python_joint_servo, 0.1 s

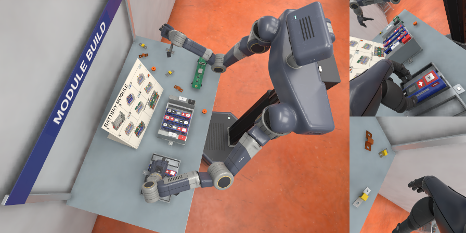R joints 17 29 -8 88 -39 -86 -3, 505 -443 155, -30 -57 -77, 88 -47 0, 96, tips 15 -13 123, 21 106 124, 4 106 125, -13 107 122, -28 104 102. L joints 44 67 -53 34 81 -107 -116, 517 377 115, 0 0 -100, 24 97 0, 37, tips 16 -20 124, 24 -72 125, 7 -73 125, -10 -41 66, -21 -39 59. Torso joints 671. Base. Camera 510 481 1244, -4 -33 -94, -100 -3 5
right.servo_j([0.296, 0.511, -0.143, 1.539, -0.684, -1.504, -0.053])
right.gripper.move(0.096)
right.move_thumb(0.015, -0.013, 0.123)
right.move_index(0.021, 0.106, 0.124)
right.move_middle(0.004, 0.106, 0.125)
right.move_ring(-0.013, 0.107, 0.122)
right.move_little(-0.028, 0.104, 0.102)
left.servo_j([0.766, 1.170, -0.931, 0.600, 1.406, -1.875, -2.019])
left.gripper.move(0.037)
left.move_thumb(0.016, -0.020, 0.124)
left.move_index(0.024, -0.072, 0.125)
left.move_middle(0.007, -0.073, 0.125)
left.move_ring(-0.010, -0.041, 0.066)
left.move_little(-0.021, -0.039, 0.059)
torso.move(0.671)
base.move(0.000, 0.000, 0.000)

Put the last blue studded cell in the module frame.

left.servo_j([0.755, 1.156, -0.934, 0.567, 1.392, -1.850, -2.051])
left.gripper.move(0.038)
left.move_thumb(0.015, -0.020, 0.124)
left.move_middle(0.007, -0.072, 0.125)
left.move_little(-0.022, -0.040, 0.059)
